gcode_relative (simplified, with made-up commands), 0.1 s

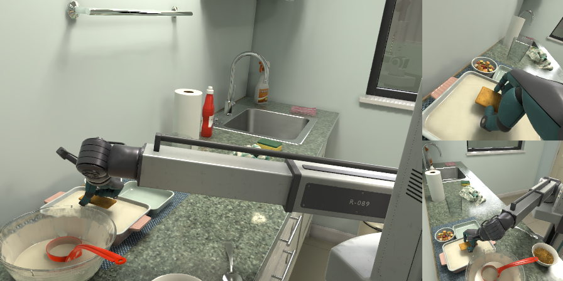R 428 746 66, 25 29 -92, 76 -65 1, 16, tips 17 22 105, 17 73 105, 6 34 77, -9 30 70, -18 31 62. Camera -547 803 585, 88 -34 -33, -33 -94 8

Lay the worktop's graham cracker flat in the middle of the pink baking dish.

G91 G1 X-0.3 Y0.0 Z-3.3 A0.0 B0.0 C0.0 S1.0
